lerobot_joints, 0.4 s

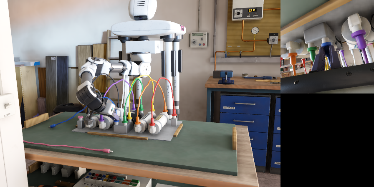R joints 31 99 -112 64 -36 113 47, 717 30 97, -76 20 -62, -26 -96 2, 13. Torso joints 670. Base. Camera 1785 527 429, -93 -32 -18, -32 95 -2
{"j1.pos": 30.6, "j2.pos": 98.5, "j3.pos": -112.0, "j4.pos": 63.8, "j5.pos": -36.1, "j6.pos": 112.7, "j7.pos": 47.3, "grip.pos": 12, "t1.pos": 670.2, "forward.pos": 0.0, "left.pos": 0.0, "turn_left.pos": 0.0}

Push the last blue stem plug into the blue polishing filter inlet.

{"j1.pos": 30.6, "j2.pos": 98.6, "j3.pos": -112.0, "j4.pos": 63.3, "j5.pos": -36.1, "j6.pos": 112.9, "j7.pos": 47.3, "grip.pos": 23, "t1.pos": 670.3, "forward.pos": 0.0, "left.pos": 0.0, "turn_left.pos": 0.0}
